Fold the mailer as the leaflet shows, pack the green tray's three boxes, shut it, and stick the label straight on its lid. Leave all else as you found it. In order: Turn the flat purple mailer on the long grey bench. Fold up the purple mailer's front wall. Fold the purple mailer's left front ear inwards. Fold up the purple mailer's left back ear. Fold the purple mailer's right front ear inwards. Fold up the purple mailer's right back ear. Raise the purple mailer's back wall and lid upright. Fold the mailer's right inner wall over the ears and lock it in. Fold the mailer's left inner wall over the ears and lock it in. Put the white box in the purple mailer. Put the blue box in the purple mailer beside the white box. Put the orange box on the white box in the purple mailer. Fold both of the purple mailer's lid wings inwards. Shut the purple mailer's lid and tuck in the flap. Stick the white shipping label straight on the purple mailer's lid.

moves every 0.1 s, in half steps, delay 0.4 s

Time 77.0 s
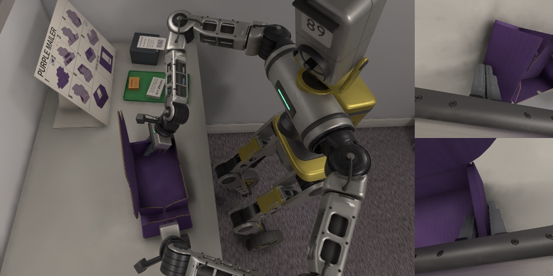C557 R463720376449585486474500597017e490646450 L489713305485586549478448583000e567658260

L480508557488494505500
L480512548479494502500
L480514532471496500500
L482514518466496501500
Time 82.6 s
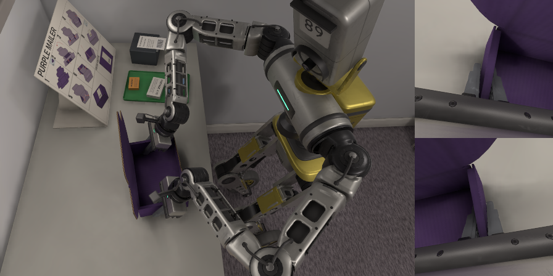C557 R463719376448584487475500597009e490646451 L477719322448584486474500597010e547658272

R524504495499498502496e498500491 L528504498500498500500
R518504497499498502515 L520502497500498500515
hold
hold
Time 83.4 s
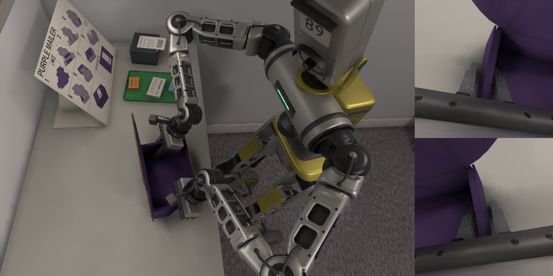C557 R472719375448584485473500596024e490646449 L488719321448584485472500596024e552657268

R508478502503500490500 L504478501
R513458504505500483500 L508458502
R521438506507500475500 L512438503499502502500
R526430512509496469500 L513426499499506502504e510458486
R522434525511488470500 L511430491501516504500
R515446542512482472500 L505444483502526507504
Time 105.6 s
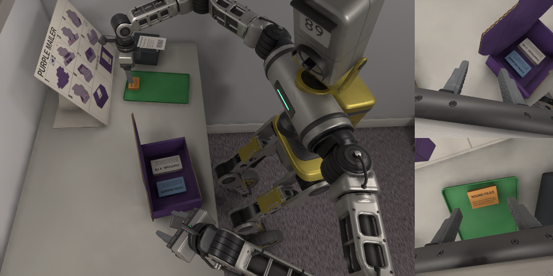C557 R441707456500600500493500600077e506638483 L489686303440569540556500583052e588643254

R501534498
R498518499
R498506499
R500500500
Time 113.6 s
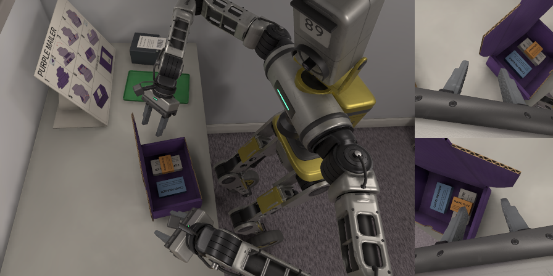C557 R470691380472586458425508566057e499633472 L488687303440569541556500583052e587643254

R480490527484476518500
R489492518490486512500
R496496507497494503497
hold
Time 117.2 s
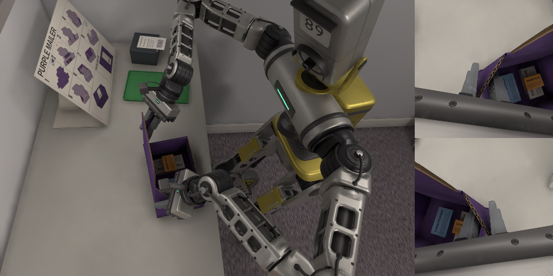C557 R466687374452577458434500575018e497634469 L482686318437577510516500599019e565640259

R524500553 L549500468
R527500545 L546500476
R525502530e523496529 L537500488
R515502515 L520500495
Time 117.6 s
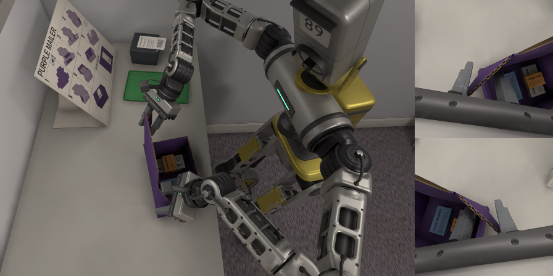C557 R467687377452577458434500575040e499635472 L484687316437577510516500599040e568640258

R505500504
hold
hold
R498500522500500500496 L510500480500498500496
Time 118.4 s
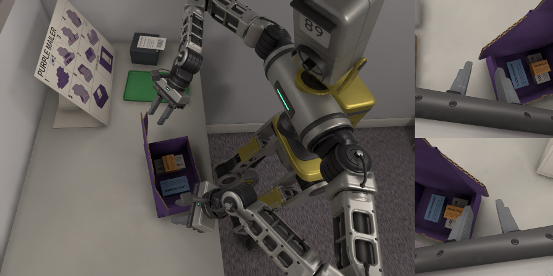C557 R472687387452577458435500576040e505635481 L495687311437577510516500599038e580641255

R450500471 L444500498e454494508
R484500468500506500496 L472500519500496500496e460492507
R518500474501514498500 L499500531501488498500e471492506
R538500484503516497496 L522500533499484498496
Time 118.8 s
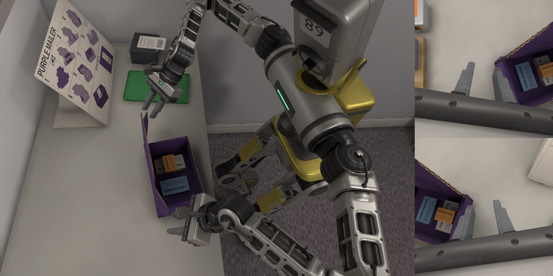C557 R465687392453577456432500574028e509636486 L491687303437577511518500598028e584641254

R543498487502514499500 L530498534499486498500
R541500481500506500496 L527498537501494498496
R538502478500496500500e490492485 L520500539500504500500
R529502477498482501496 L510502536501516504496
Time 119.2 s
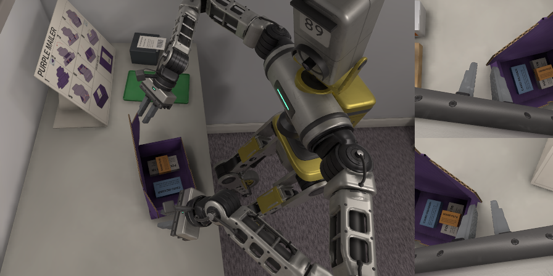C557 R463687386451578460436500577020e504635479 L486687307437578508513500599020e576640256

R519500478494472505500 L504502528502528507500
R509500482494466507497 L498500520502534509497
R504500487492464506500 L496500513504536509500
R498500491492464506500 L494500507504536509500
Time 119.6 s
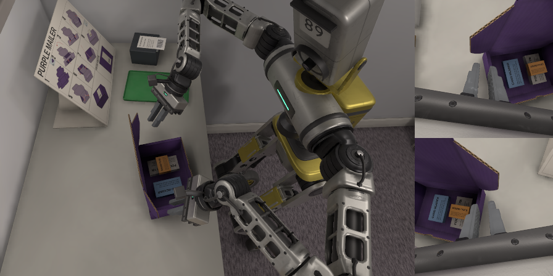C557 R472687382451578461437500578012e501634475 L491686315437578507511500599012e573640256

R496500493492464506500 L493500504504536509500
R493500494493464504500 L493500502506536508500
R493500496491462504510 L492500500506536508511
R491500495491462504500 L490500497506538508500
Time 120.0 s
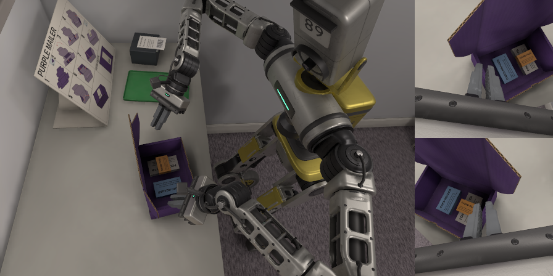C557 R474687379459573446420500560008e503636479 L491687319437573524535500593008e576641255

R488500497491464504509 L488500497506538508511
R487500494491464504500 L486500498506536508500
R488500492491462504510 L485500500506536508510
R488500490491462502500 L485500502507538506500
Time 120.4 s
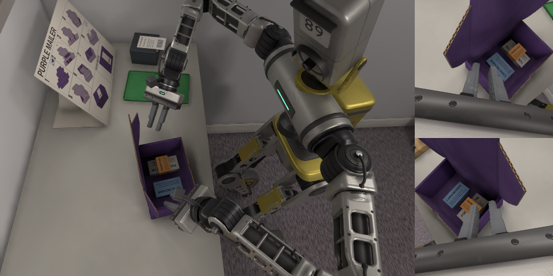C557 R472687378474568432407501536018e506637483 L489687319441568543559499581019e581642255

R488500490489462501508 L484500504508538507508
R491500489489462501500 L484500506508538507500e461518512
R491498487492462500504 L486500506507538506504e456514514
R494498486494462500500 L488498507505538504500e453514518
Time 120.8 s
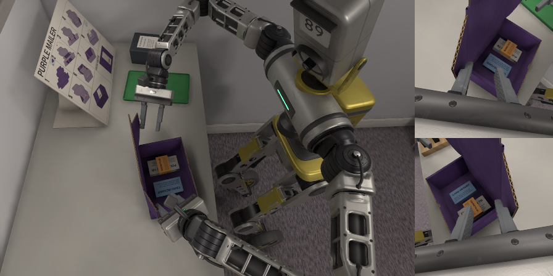C557 R469687376492563423401500510038e506640483 L486687319452563561578499562038e579645255

R498500487494462500500 L490500507506538502500e450512521
R499500489496462501500 L491500508504538501500e445510526
R499502489498464499500 L493500510501536502500
R499500487498464499500 L495500511502536501500
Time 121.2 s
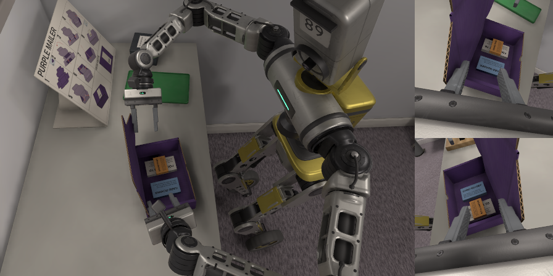C557 R467687374514558420402501483050e502647477 L483687320469557576592500538050e570649257

R504502487498464499496 L496502513502536501496
R507500483498474499500e484498456 L497502518500526500500
R513504477501488498496 L499504527500512500496
R507504477501508498500 L493504523501492498500
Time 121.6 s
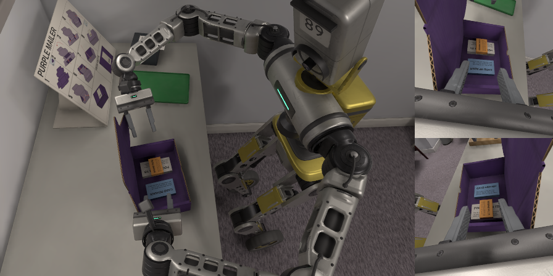C557 R467687371536556425410500456050e496650467 L481686321490555583599500511050e559651263

R499506481501524498496 L489506516501476498496
R494506486502530499500 L487506509501470498500
R493504490502528499496 L490504505501472498496
R495504494501516498500 L493504502501484498500e515494490
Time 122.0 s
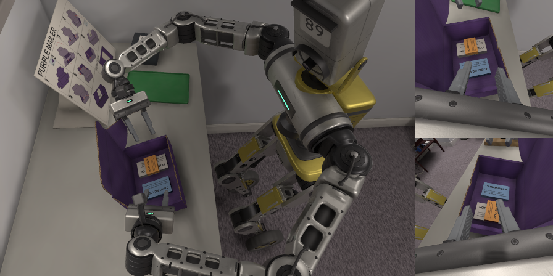C557 R468686368546554430417499444042e493651458 L480686325502554584600501497042e551652268

R501504498501506498496 L498504501501494498496
hold
R500504500500500500496 L501502502501500498496
hold
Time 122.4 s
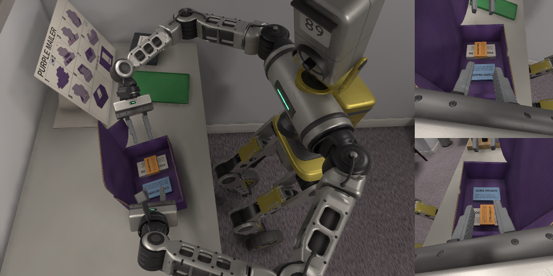C557 R467686365532555423408499461034e494651463 L478686326486554583599501516034e556653265

R502502499501500498496 L499502502499500498496
R502502499
R502502499501500498496 L499504502500500500496
hold
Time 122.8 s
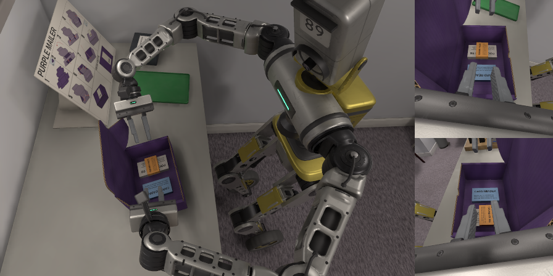C557 R466686365531555422407499462026e495651464 L478686326485554583598501518026e556652264

R501504498500498500496 L501504502500500500496
hold
R501502498501500498497 L501502502501500498497
R502502499501500498500
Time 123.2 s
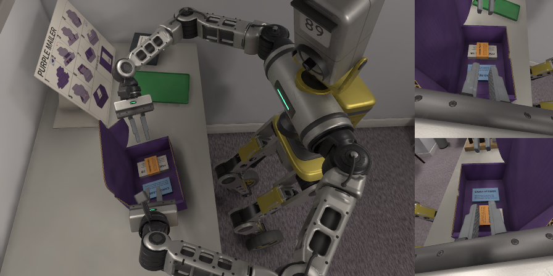C557 R466686365531555422407499463018e495651464 L478686326485554583598501518018e556652264

R502502499501500498497 L499502502501500498497
hold
hold
R507504506500500500500 L511504499500498500500
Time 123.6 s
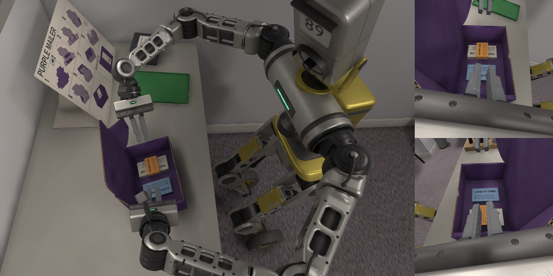C557 R466686366531555422407499463011e495651464 L478686326485554583598501518011e556652264

R515504515500502500500 L520504495498496499500
R517502521500504500500 L526504491499494498500
R516502525501506498504e517492534 L527502487501494498504
R511500534501510498504e520486539 L529500477500490500504
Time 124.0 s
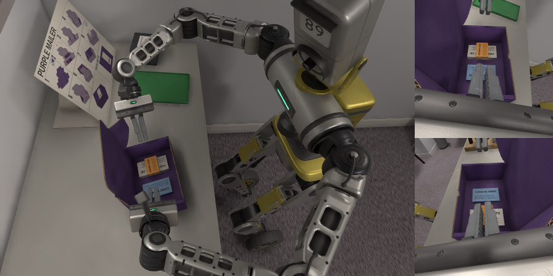C557 R467686366531555422407499463005e495651464 L478686326485554583598501518005e556652264

R506498543502514501497 L530498467498488499497
R500500552504516501500 L525500455498484499497
R488500557504518501514 L519500447498482499508
R476500555504522501500 L509500440496478499500
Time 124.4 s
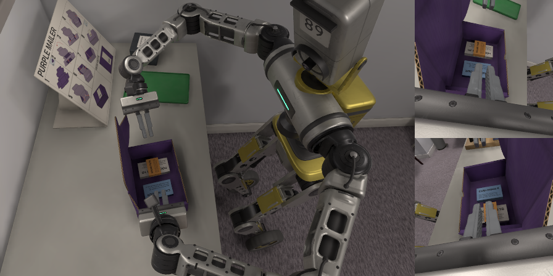C557 R470687370528555421406500467008e498650470 L483687324481554582597500522009e562652261

R467500551506526502523 L499500439495474496516e539482488
R462500539506524500500 L488500447495474496500
R463500527504520499500 L483500458494480498500
R475500514502512501500 L486502475496488499500
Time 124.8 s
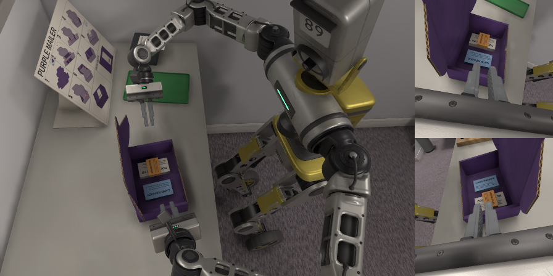C557 R469687382517557419402500479015e504648480 L488687314471556578594500535014e573651257

hold
R500500500 L501500498
hold
R500500500502502501494 L500500500500498500493
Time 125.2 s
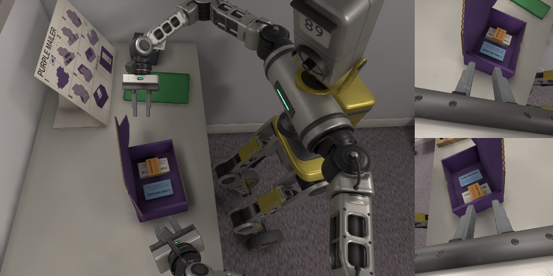C557 R461687389504559420400500495030e508647485 L486687303460559570587500549030e579648255

R493500502504512499500 L495500496499488498500
R487500502507524498485 L490500491495476494491
R482500505507532498500 L485500485493468494500
R479500507509536498494e504476507 L484500485493464494494
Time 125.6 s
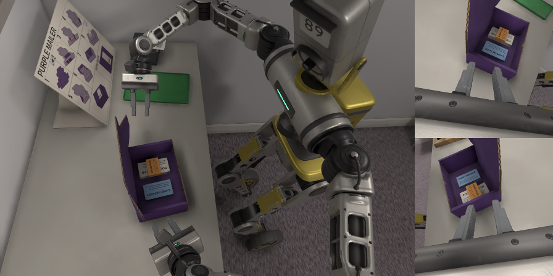C557 R461687389503560420400500496030e509647486 L486687303459560569586500550027e580648255

R478500504509536498500e501470502 L484500485493464494500e507488498
R477498502509536498493e497472497 L484500485492464491493e499484498
R475500501509538496500 L481500486492464491500e494484500
R473500499510538495500 L476498489494464492500e484484504
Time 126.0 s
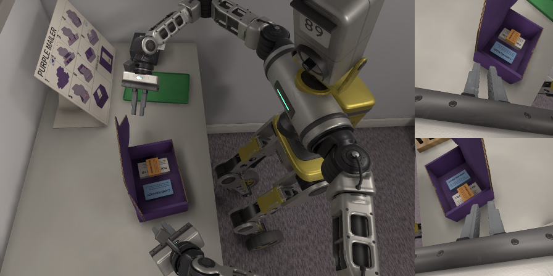C557 R458687390489563424401501515007e510645487 L484687301450563559576499566007e581646254

R473500494510538495500 L473500492496462493500e478484504
R470500489510538495500 L469500493496462491500
R469500485507538496500 L466500496496462491500
R473500480508536494500 L466500501496464491500
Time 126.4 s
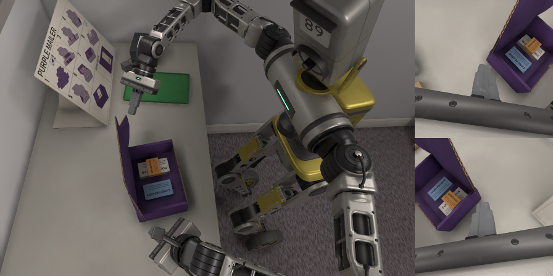C557 R453687391471569434409500541000e509639486 L480686298440569540556500583000e582643254

R487500473506530493500 L475500516498468493500
R500498471503524497500 L485500525498476493500
R506500481502514499500 L494500519499486496500
hold
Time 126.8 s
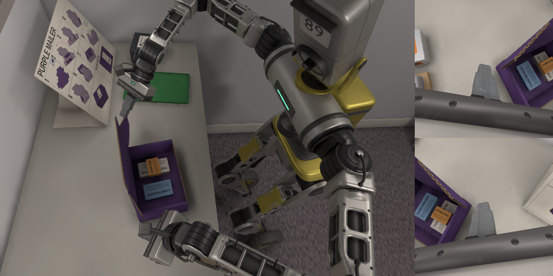C557 R446687388457574448423500564000e504634480 L473687297436574521531500595000e575640256

hold
hold
R512500495501506498500 L507502510501496498500
R526500491501512498500 L517502521499490498500
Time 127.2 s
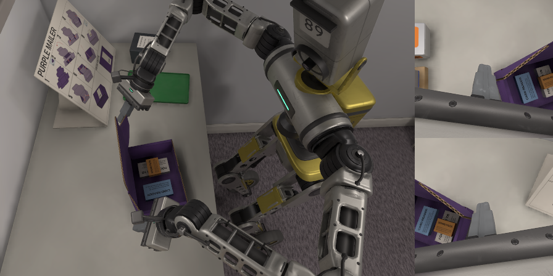C557 R446687383452577457433500574000e500632473 L470686300437577511517500599000e567638258

R534500489502512499500 L521500527499488498500
R536500490503510497500 L525498530501488496500
R535500485 L522500533501494498500
R533500478500500500500 L517500534500502500500
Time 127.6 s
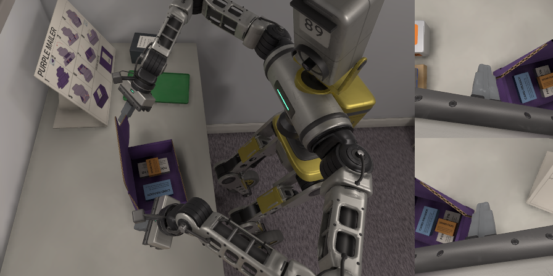C557 R448687382452577459435500576000e499632472 L471687302437577509514500599000e567638259

R530500475498494501500 L513500535499508502500e493494504
R523500478498490501500 L510500532501510502500
R515500485499492502500 L505498520501508502500
L502500509
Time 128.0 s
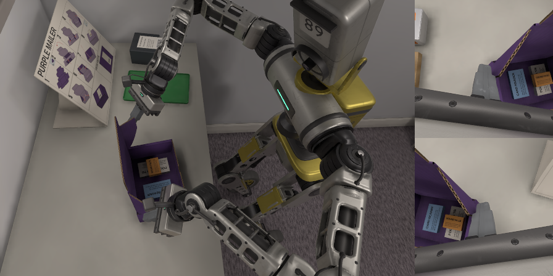C557 R455687380450578463440500580000e498631470 L476687308438578505508500600000e566638259

L499500502
hold
R500500500498498499500 L499500502500502500500
R501500498498488501500 L499500504499510502500
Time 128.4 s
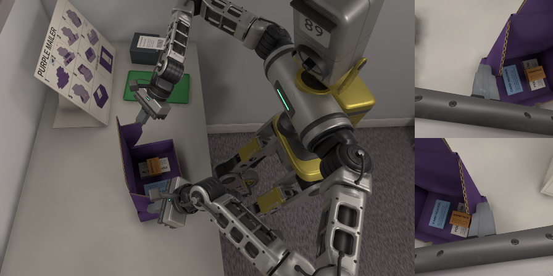C557 R459687376451577460436499577000e498631469 L477686313437577509514500599000e565637259

R502500494497478503500 L498500506501522504500
R502500492494470505500e511502520 L498500508502530507500
R502502492492466506510e511502518 L498500508504532509510
R500502494492466506508e511506520 L498500508504534509508
R498500493493466504505 L494500507504536509515
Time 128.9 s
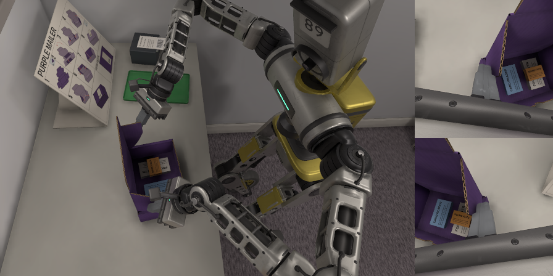C557 R459687376452577457433500574000e498632470 L477687313437577511517500599000e565638259

R493500494493466504500 L491500502504534507500
R491500495493464504509 L490500497506534508510
R488500497493464504500 L488500497506534508500
R487500496491466504510 L486500498506534508509
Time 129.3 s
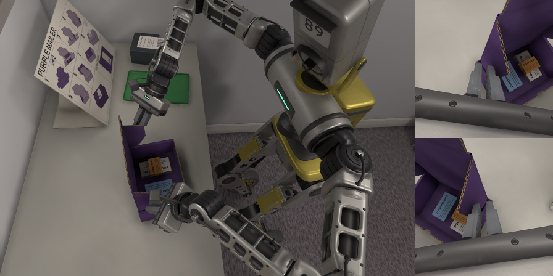C557 R459687375461573443418500557006e500632474 L477687315437573527539500592006e570639258

R487500494491466504500 L485500500506536508500
R488500492491464504510 L485500500506536508510
R488500490491464502500 L487500502507536506500
R489500488489464501508 L486500504507534506507
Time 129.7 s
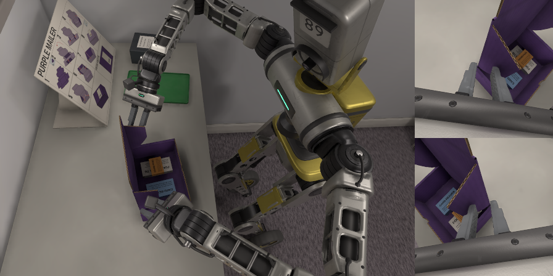C557 R458687374475568431406500534023e501635476 L475687314442568545561499579025e571642257

R489500487489464501500 L484500506507534506500e461514518
R491500487491466502503e480522461 L486500506507534506504
R494500486494466500500e477514452 L487500509507536504500
R496500484494464500500e480514448 L489500509506536502500
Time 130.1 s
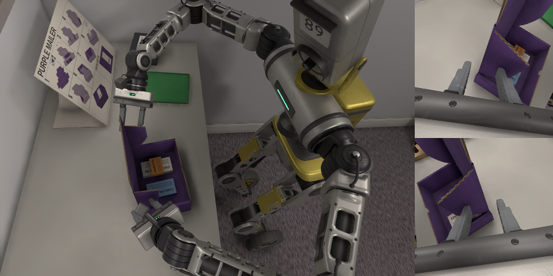C557 R455687373493563423400501509043e499644474 L472687314453563562579499561044e567647259

R500502485494464498500 L490502512504534501500
R502500486496466499500 L494500515503534503500
R504500485498470499500 L496500513504532501500
R504502487498474499500 L495502511502526501500
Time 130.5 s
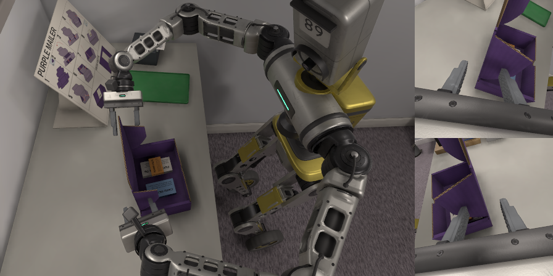C557 R453687370514558420401500483054e495649466 L469686315469557576592500539054e557651263

R500502492500484500500 L495502509500514500500
hold
hold
hold
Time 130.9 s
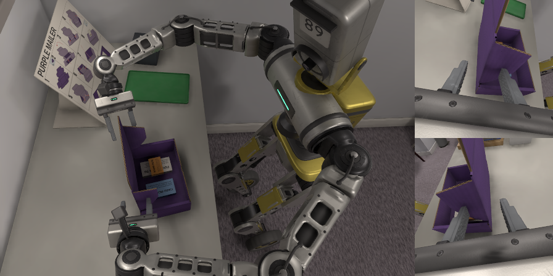C557 R453686368534555424409500459054e491652453 L468686317488554583599500514055e546653272

R497502497500500500485 L496500499500502500484
R495502494500500500475 L492500500500504500475
R495500488 L488500507
R495500482500500500486 L483500514500500500485
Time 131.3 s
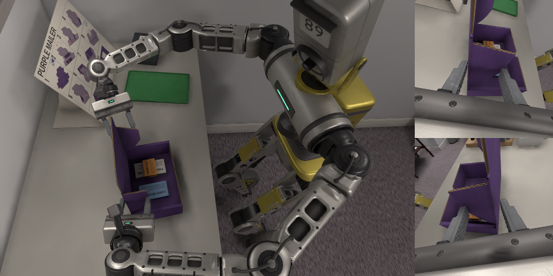C557 R453686367540555426412500452054e490652448 L467686318494554584600500508055e543653275

R492500477500504500500 L481500515500496500500
R491500474500510500492 L480500517500490500491
R492500477500516500492 L481500515500484500500
R493500481499518502497 L487500515500484500500
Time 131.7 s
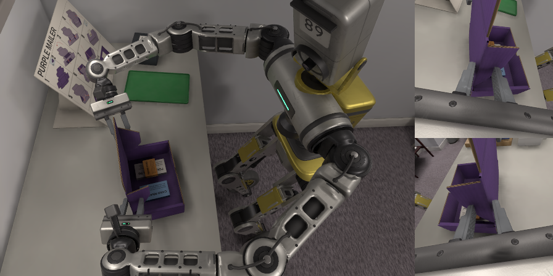C557 R452687366540555426412500452030e490652446 L466686318495554584600500506030e540653277

R498500487 L492500512
R503500490498504499500 L497500510
R506500493 L502500509
R512500495 L507500510
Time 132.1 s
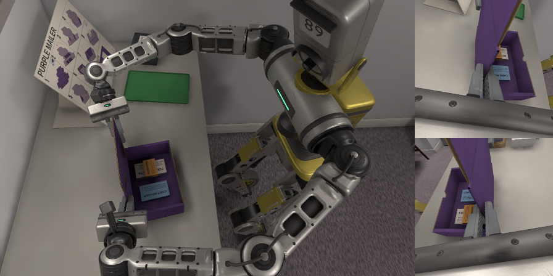C557 R450687362535555424409500458007e490652445 L462686320489554583599500513005e540653278

R520500497e502496515 L515500513
R525500499e504496522 L521500514
R531500501500498500508e507498527 L527500516
R535500502e508500529 L530500517
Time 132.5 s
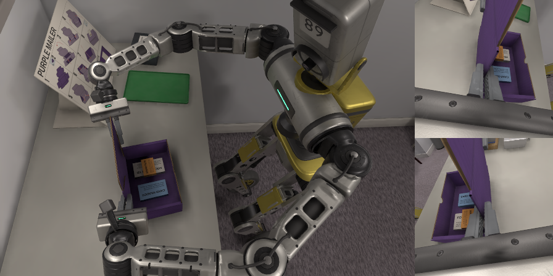C557 R449687361531555422407500463005e490652447 L461686321485555582598500518005e541653276

R537500502e507500527 L532500518
R535500502e507500525 L532500518
R533500501e508502523 L529500517
R531500501e507498521 L527500516
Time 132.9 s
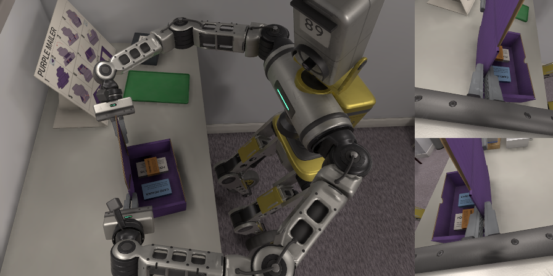C557 R453687362530555422407499464005e491652452 L465686322485555582598500518005e545653273

R523502498 L519500514
R515502498 L513500512
R509502496
hold
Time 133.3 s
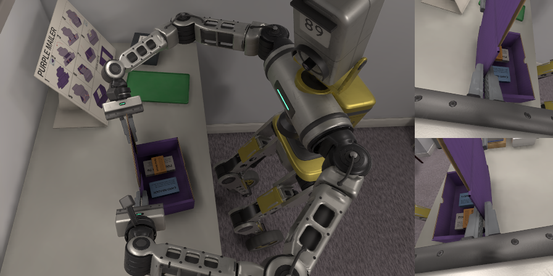C557 R459687364530555422407500463006e493652459 L471686324485555582598500518005e551654268

hold
hold
R501502502500498500529 L500500506502500501528
R496502513500498500540 L502500501502498501540
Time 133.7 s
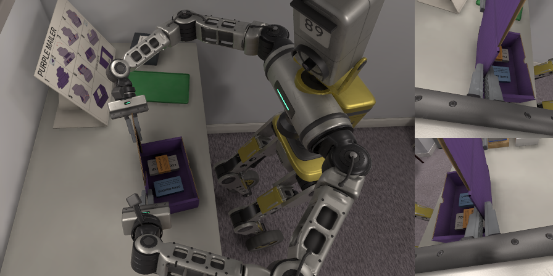C557 R462687365531555422407500463006e494651461 L474686324485555582598500518005e553654266

R492500533500506500540 L510502480500492500526
R492500550500514500500 L518502459498486499505e541492474
R486502565502520501500 L525498443498482499500e555486468
R476510568504518501475 L525492436494480500500e557480469
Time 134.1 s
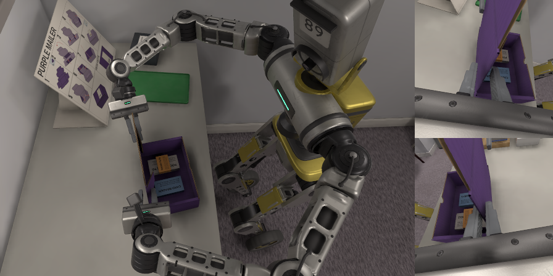C557 R462687365531555422407500462024e494651461 L474686325485554583598500518038e553654266

R459536547504504501500 L522478452485480502500
R449564517506488502475 L520460475474484505495
R457578483506478502500 L516450494469488508500
R478576460506476502494e466526401 L515446506466492509495
